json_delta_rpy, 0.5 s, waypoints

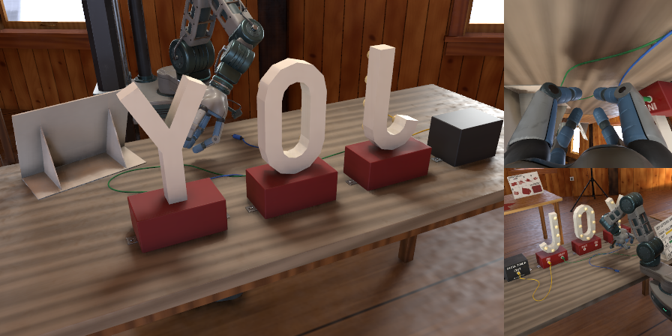R 72 -525 85, -59 -29 -76, -17 -87 46, 35, tips 0 -27 158, 27 0 158, 0 27 157, -27 0 157. Base. Camera 58 -1667 599, 14 87 -47, 98 -17 -3

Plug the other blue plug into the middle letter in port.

{"arm": {"position": {"x": 60.8, "y": 94.4, "z": -11.9}, "rotation": {"roll": -3.2, "pitch": -3.8, "yaw": -36.8}, "thumb": {"thumb_x": 0.0, "thumb_y": 0.4, "thumb_z": 0.0}, "index": {"index_x": 0.0, "index_y": 0.0, "index_z": -0.3}, "ring": {"ring_x": 0.5, "ring_y": 0.0, "ring_z": -0.1}}, "base": {"forward": 0.1, "left": 0.0, "turn_left": 0.0}}
